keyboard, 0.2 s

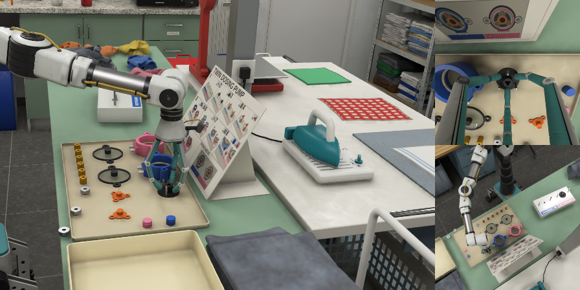R -88 726 1353, 0 100 0, -22 0 -97, 35, tips 0 -24 199, 21 12 200, -21 12 200. Base. Camera 752, 3 40 92, 100 -7 0

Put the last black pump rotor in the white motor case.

> x1 thumb 0 1 0 index -2 -1 0
